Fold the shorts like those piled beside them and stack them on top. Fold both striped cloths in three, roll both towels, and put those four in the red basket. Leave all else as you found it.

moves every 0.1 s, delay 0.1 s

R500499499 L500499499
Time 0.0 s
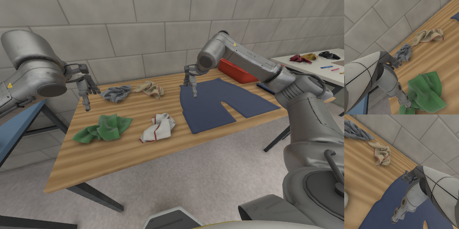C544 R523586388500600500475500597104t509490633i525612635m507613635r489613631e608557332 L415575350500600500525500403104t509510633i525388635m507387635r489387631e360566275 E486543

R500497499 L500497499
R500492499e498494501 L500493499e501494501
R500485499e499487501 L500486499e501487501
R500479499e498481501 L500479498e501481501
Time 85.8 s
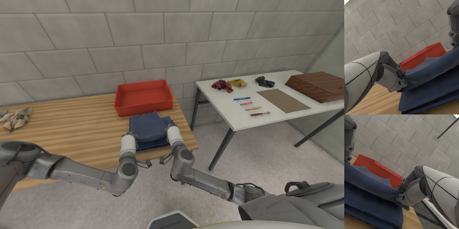C543 R493638354479574564486433573004t516537634i526555636m506559636r489553632e584646272 L448638343489574567523567430003t516464635i526446636m508444636r488447632e378589288 E486543

R502508492t505537483 L502508493502500501500t505461482e501515492
R502507493502500501500t505537483 L502508493t505461482e500516490
R502507494t505537483 L502507493502500500500t505461482e500515490
R502508494t505537483 L502507493t505461482e500515490
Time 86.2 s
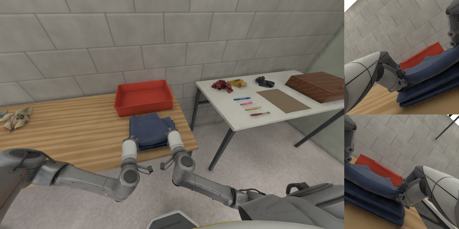C543 R493641351478572566487431571004t516537634i526555636m506559636r489553632e586646267 L449642340488572569522569431003t516464635i526446636m508444636r488447632e379595285 E486543

R502507495501500500500t505537483 L501507495t505461482e500512491
R501507498t505537483 L500507498t505461482e500511491
R500506500t505537483 L500506500501500501500t505461482e500508494
R500506501t505537483 L500506501t505461482
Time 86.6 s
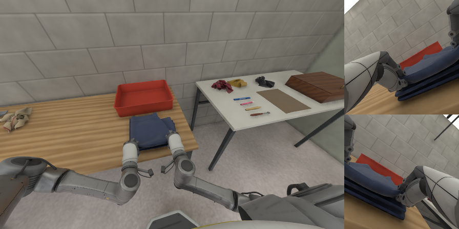C543 R494645350478571567487430570004t516537634i526555636m506559636r489553632e587646265 L449645338488571569522570432003t516464635i526446636m508444636r488447632e379601281 E486543

R500506501t505537483 L500507501500500500500t505461482
R500506501t505537483 L499507501t505461482
R500505501t505537483 L499506501t505461482
Rt505537483 Lt505462482
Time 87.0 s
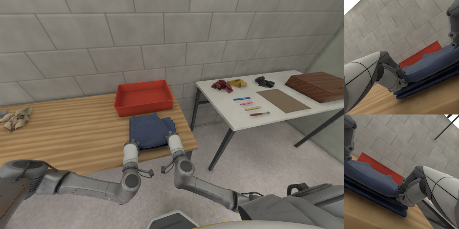C543 R493647350478571567487430570004t516537634i526555636m506559636r489553632e587646265 L449647339488570570522571433003t516463635i527446636m508444636r488447632e379602281 E486543

Rt505537483 Lt505462482
Rt505537483 Lt505462482
Rt505537483 Lt505462482
R500499501t503530487i495483492m500492495r500503500 L499502501t504469487i494516493m498508495r500498500
R500496501t500509495i498503499m501506498r500512501 L499500501t500490496i499497500m499492499r500486500
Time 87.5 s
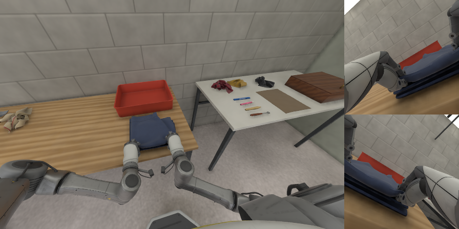C543 R493648351478571567487430570004t516537634i526555636m506559636r489553632e587646266 L449647340488570570522571433003t516463635i527445636m508444636r488447633e379603281 E486543

R500495500t498489500i502522501m501515500r500523501 L500498501t498511500i500479501m499477501r500477500
R500495500t497481501i504521500m501520500r500525500 L500497500t497519500i499480499m499482499r500476499
R500495499t496479501i503520498m500517500r500515499e501498504 L500495499t496522500i499477498m499484499r500485499
R501495499t498488500i500509498r500508499 L500496498t497521500i498488499r500493499
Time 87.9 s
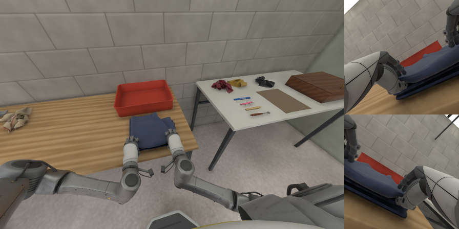C543 R493646351478571567488430570033t515527634i524576637m507576636r489578633e587646265 L449646339488571570522570433028t515470634i526427636m506424636r488422632e379602280 E486543

R501496499i500503499m500503500 L500495499t498510500i499495500m500496500
R500495499t500501500 L500495500t500499500
R500495499 L500495500t501495500
R500495499 L501496499
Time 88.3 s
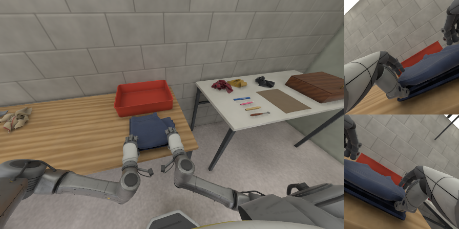C543 R493645350478571567487430570047t513519634i525582635m507582635r489582632e587646266 L449645339488571570522570432049t513483634i525418636m506418635r488418631e378601280 E486543

R500496499 L501496499
R500496499 L501495499
R501495496 L501495496
R503495491 L502495491
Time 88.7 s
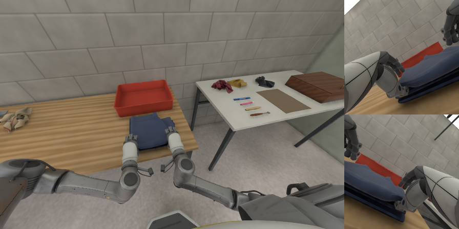C543 R493643350478571567488430570045t514520634i525581635m507582635r489582632e587646266 L449643339488571570522570433046t513481634i525418636m506418635r488418631e378601280 E486543

R503495488 L503496488e499508492
R503495487 L503495487e499511490
R503496488 L503495488e499511489
R503496488 L503496488e499510490
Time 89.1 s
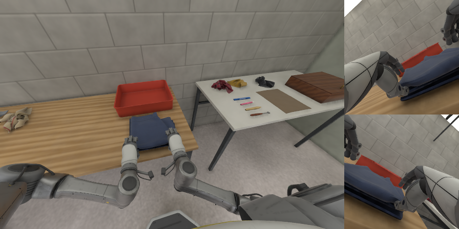C543 R495641346478571567487430570045t514520634i525581635m507582635r489582632e588646264 L450641335488571570522570432046t513480634i525418636m506418635r488418631e378604278 E486543

R503495488 L503496488e500510490
R503495488 L503496488e500511490
R503495488 L503495488e500511489
R503496488 L503495488e501510489
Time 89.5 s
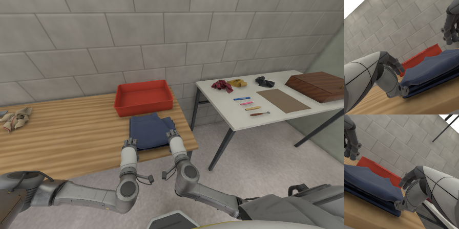C543 R496639341478571567487430570045t514520634i525581635m507582635r489582632e589646261 L451640330488571570522570432046t513480634i525418636m506418635r488418631e377608274 E486543

R503496491 L503496491e501507492
hold
hold
R500500500
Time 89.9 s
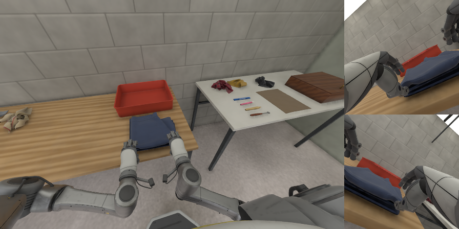C543 R497639339478571567487430570045t514520634i525581635m507582635r489582632e590646259 L452639328488571570522570432046t513480634i525418636m506418635r488418631e378611271 E486543

hold
hold
R511487509494500498500e502497515 L489488500493500499500e487494490
R522476519488500496500e504494531 L478476503487500498500e474482485
R526469524484499494500e504490543 L472469504484501498500e469468489
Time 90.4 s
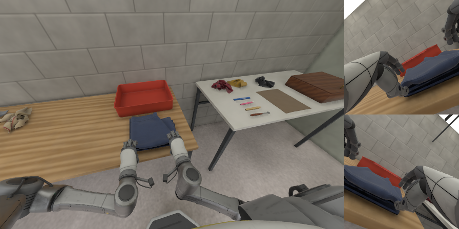C543 R498637340479573565487432572045t514520634i525581635m507582635r489582632e590646260 L450638328488573567523568430046t513480634i525419636m506418635r488418631e376610269 E486543

R525471523484499494500e501488546 L474470503484501498500e472462496
R519477517488499495500e500489538 L481477502488500499500
R512485509493500497500e499493526 L489485500493500499500
R509489506496501498500 L493489500495500499500e494496493
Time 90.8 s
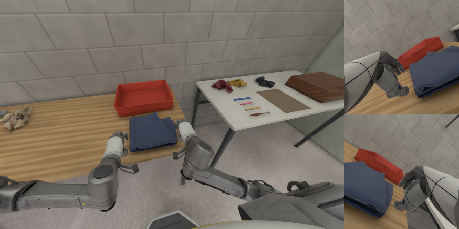C543 R508627349484586548481449584045t514520634i525581635m507582635r489582632e592641277 L440627329491586550524550417046t514480634i525419636m506418635r488418631e365597266 E486543

R508489506496500498500 L493490500495500500500e497510485
R508490507495500498500 L502489501496502500500e514545473
R508490507495500498500 L504488502496503499500e537582457
R509490508495500497500 L490488502496500499500e560597446
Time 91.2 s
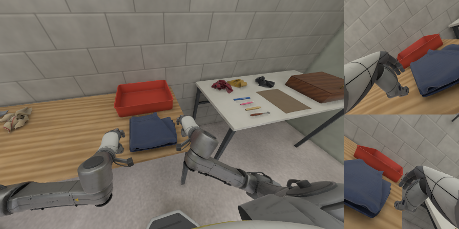C543 R511623352486590542480456588045t514520634i525581635m507582635r489582632e592639284 L439623329492590543523544413046t514480634i525419636m506418635r488418631e365603260 E486543

R512486510494500497500 L478487501494497500500e581591456
R515483513492500497500 L476486500492497500500e601575479
R517482515490500496500 L480485501490499500500e607553506
R519479518489500496500 L480482502488499500500e567518532
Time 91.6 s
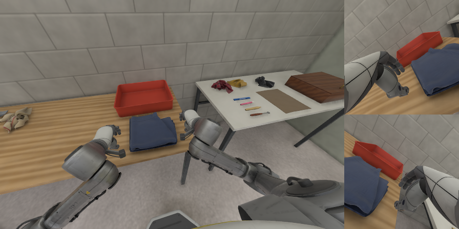C543 R516618356490594533478465591045t514520634i525581635m507582635r489582632e593634293 L433618330495594534524534409046t514480634i525419636m506418635r488418631e396638245 E486543

R521476520487500495500 L479478504487500499500e496483545
R515480515490500496500 L482482503490500500500e459471535
R506489506 L488490501e469480516
L497496498499499500500e491494504
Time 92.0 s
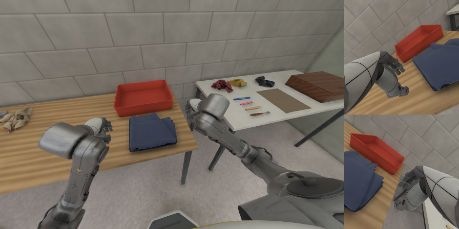C544 R524610362495598517476482595045t514520634i525581635m507582635r489582632e592625306 L424611330496598518524518405046t514480634i525419636m506418635r488418631e403637257 E486543

hold
hold
hold
hold
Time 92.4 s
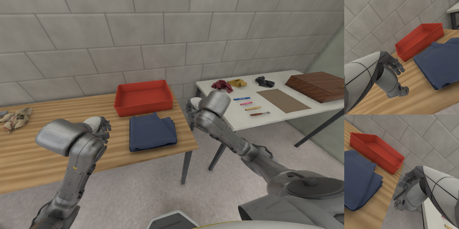C543 R524610363496598517476482596045t514520634i525581635m507582635r489582632e592624307 L424610330496598517524517405046t514480634i525419636m506418635r488418631e400636259 E486543

R498500499
hold
hold
hold
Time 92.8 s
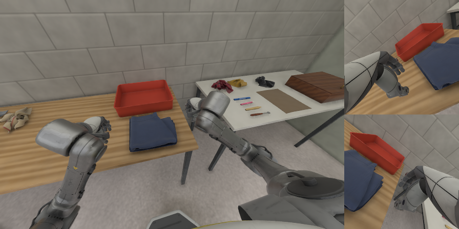C543 R524610363496598517476482596045t514520634i525581635m507582635r489582632e592625307 L424610330496598517524517405046t514480634i525419636m506418635r488418631e401636258 E486543

B500502500
B500505500
R499499499 B501510500
B501516500
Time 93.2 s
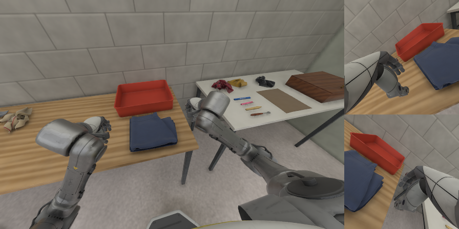C543 R524610363495598517476482596045t514520634i525581635m507582635r489582632e592625307 L424610330496598517524517405046t514480634i525419636m506418635r488418631e401636258 E486543

B502521500
B502526500
B503531500
B503535499
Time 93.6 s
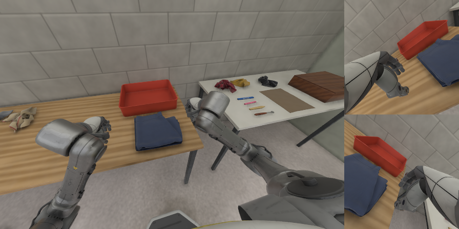C543 R524610363495598517476482596045t514520634i525581635m507582635r489582632e593624307 L424610330496598517524517405046t514480634i525419636m506418635r488418631e402636258 E486543

B503539499
B503544500
B504549500
B504553500
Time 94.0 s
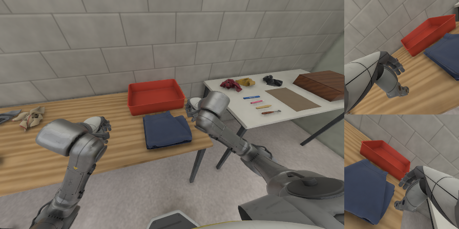C543 R524610363495598517476482596045t514520634i525581635m507582635r489582632e594625307 L424610330496598517524517405046t514480634i525419636m506418635r488418631e402636259 E486543

B504557500
B504560500
B505563500
B505566499
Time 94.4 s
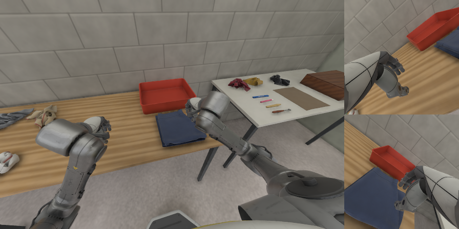C543 R524610363496598517476482596045t514520634i525581635m507582635r489582632e595625307 L424610330496598517524517405046t514480634i525419636m506418635r488418631e404636259 E486543

B506569499
B506571500
B506573500
B506575500
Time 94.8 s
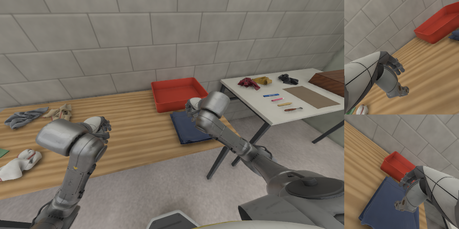C543 R524610363496598517476482596045t514520634i525581635m507582635r489582632e596625307 L424610330496598517524517405046t514480634i525419636m506418635r488418631e404636259 E486543

B506576499
B506578500
B506578500
B506579500
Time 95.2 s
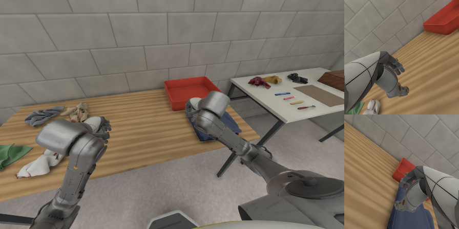C543 R524610363496598517476482596045t514520634i525581635m507582635r489582632e596625307 L424610330496598517524517405046t514480634i525419636m506418635r488418631e405636259 E486543

B506579499
B506579499
B506577500
B506577500
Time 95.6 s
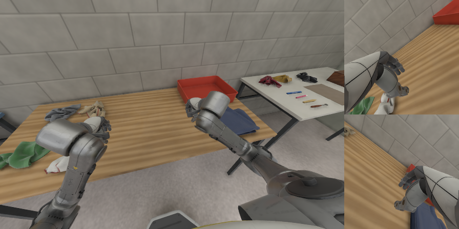C543 R524610363496598517476482596045t514520634i525581635m507582635r489582632e597625308 L424610330496598517524517405046t514480634i525419636m506418635r488418631e405636259 E486543

B506575500
B506574499
B506572499
B505570499
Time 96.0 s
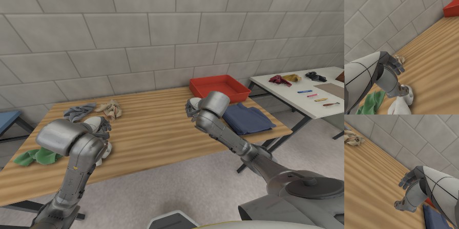C543 R524610363496598517476482596045t514520634i525581635m507582635r489582632e596625308 L424610330496598517524517405046t514480634i525419636m506418635r488418631e405636259 E486543

B505567500
B505564500
B505562500
B504558500
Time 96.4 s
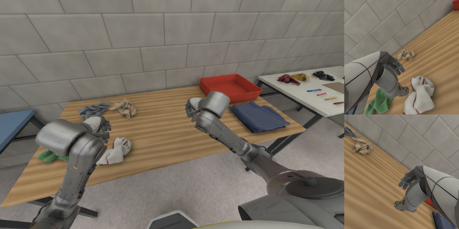C543 R524610363496598517476482596045t514520634i525581635m507582635r489582632e596625308 L424610330496598517524517405046t514480634i525419636m506418635r488418631e404636259 E486543

B504555500
B504551500
B504547499
B504542499
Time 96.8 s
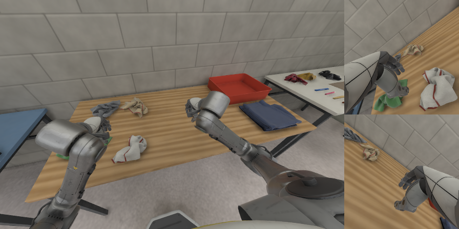C543 R524610363496598517476482596045t514520634i525581635m507582635r489582632e595625307 L424610330496598517524517405046t514480634i525419636m506418635r488418631e403636259 E486543

B503537500
B502533500
B502528500
B502524500
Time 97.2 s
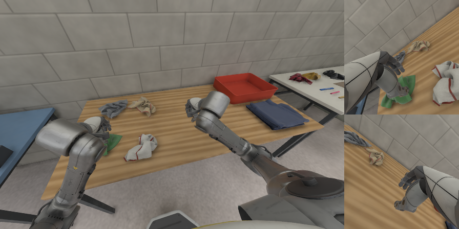C543 R524610363496598517476482596045t514520634i525581635m507582635r489582632e594624307 L424610330496598517524517405046t514480634i525419636m506418635r488418631e403636258 E486543

B502518500
B501513500
B501508500
hold
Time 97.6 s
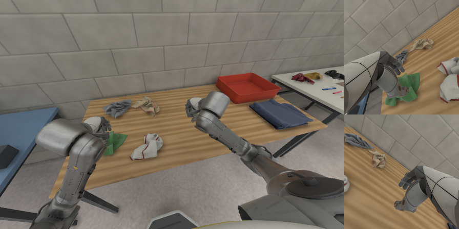C543 R524610363496598517476482596045t514520634i525581635m507582635r489582632e593624307 L424610330496598517524517405046t514480634i525419636m506418635r488418631e402636258 E486543

hold
hold
E503501
E518507
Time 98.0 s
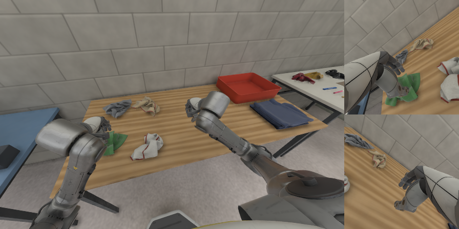C543 R524610363496598517476482596045t514520634i525581635m507582635r489582632e592624307 L424610330496598517524517405046t514480634i525419636m506418635r488418631e400636258 E486543

E541516
E557523
E555521
hold
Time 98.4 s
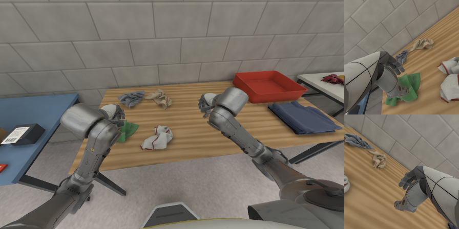C547 R544609358498598518492482598045t514520634i525581635m507582635r489582632e603623292 L440609341499598517509517402046t514480634i525419636m506418635r488418631e406634274 E495547

hold
hold
hold
hold
hold
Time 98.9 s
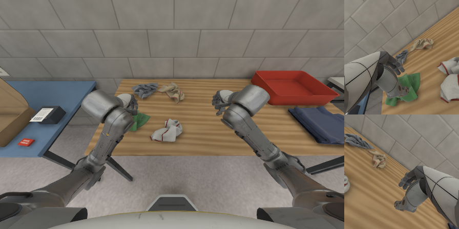C549 R556608353500598518501482598045t514520634i525581635m507582635r489582632e609623282 L451608346500598517500517402046t514480634i525419636m506418635r488418631e411634283 E500549

hold
L512508506498499500500t500498500i500504500m500503500r500503500
L524516514496498500500t501494500i500507500m500507500r500507500
L530520518495497500500t501491501r500505500
L530520518496497500500t501491501i500506500m500505500r500505500
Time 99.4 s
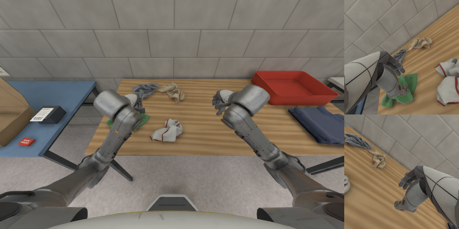C549 R556608353500598518501482598045t514520634i525581635m507582635r489582632e609623282 L457612350500599514502514401038t514477634i525424636m506423636r488423631e414634284 E500549

L530521518496497500500t501497500i500505500m500505500r500505500
L529520518496498499500t500499500i500502500m500501500
L529520517496498499500t501494498i500504499m500503499
L530520517496497499500t500499500i500501500m500502500e519496511
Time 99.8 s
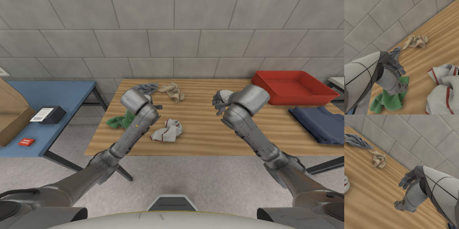C549 R556608353500598518501482598045t514520634i525581635m507582635r489582632e608623282 L469621358500600507506507400027t515471634i525428636m506428635r488428631e424634288 E500549

L530520518496497500500t500497500i500502500m500501500e510491516
L527520517496498500500t500494499i500504499m500502500e507490516
L518520512t500501500i500499500m501500500e505496506
L511521506499499499500t500502500i500498500e502502497
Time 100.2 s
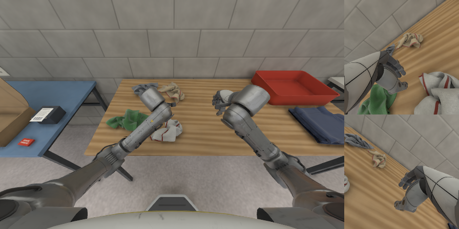C549 R556608353500598518501482598045t514520634i525581635m507582635r489582632e608623282 L481630365499600500510500400019t516466634i525432635m506430635r488429631e429631293 E500549

L505521502m500499500e498504493
L504521501e493502496
L504521502e493502496
L504520503e497503496
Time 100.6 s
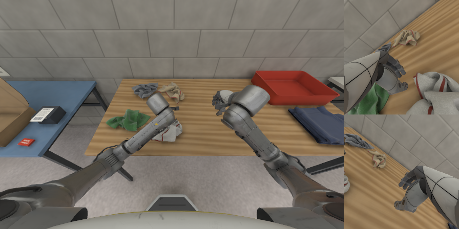C549 R556608353500598518501482598045t514520634i525581635m507582635r489582632e608623282 L484639367499600500510500401024t515469634i525429635m507429635r488429631e429632292 E500549

L503512501
L501504499
hold
hold
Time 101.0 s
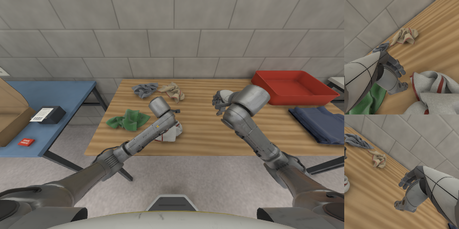C549 R556608353500598518501482598045t514520634i525581635m507582635r489582632e608623282 L485644367499600500510500401024t515469634i525429635m506429635r488429631e428633291 E500549

hold
hold
L498500500
hold
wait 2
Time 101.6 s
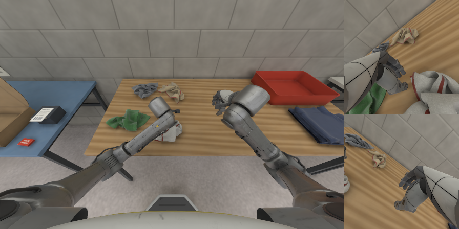C549 R556608353500598518501482598045t514520634i525581635m507582635r489582632e608623282 L485644367500600500510500401024t515469634i525429635m506429635r488429631e428633290 E500549

L498503498
L498508498
L497511497
L497511498
L498511498
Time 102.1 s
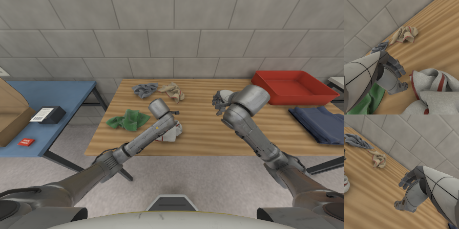C549 R556608353500598518501482598045t514520634i525581635m507582635r489582632e608623282 L485647367500600500510500401024t515469634i525429635m506429635r488429631e428634289 E500549

L499510498
L499509499
L499508499
L502505499
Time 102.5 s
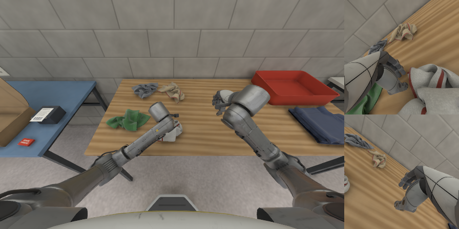C549 R556608353500598518501482598045t514520634i525581635m507582635r489582632e608623282 L484651367500600500510500401024t515469634i525429635m506429635r488429631e427635287 E500549

L505501499
L506499499
L506499498
L506500498
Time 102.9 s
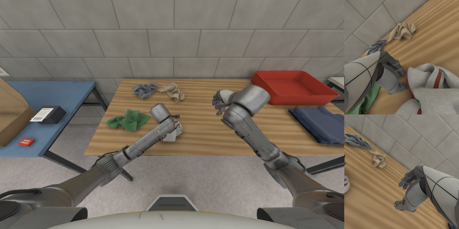C549 R556608353500598518501482598045t514520634i525581635m507582635r489582632e608623282 L486653367500600500510500401024t515469634i525429635m506429635r488429631e428636286 E500549

L505500499
L503501499
L501503499
L500504499
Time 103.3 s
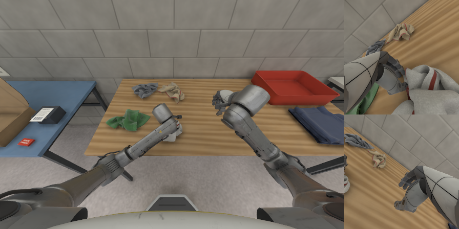C549 R556608353500598518501482598045t514520634i525581635m507582635r489582632e608623282 L488653366499600500510500401024t515469634i525429635m506429635r488429631e430636287 E500549

L499504499
hold
hold
Lt500499500i500501500m500502500r500502500
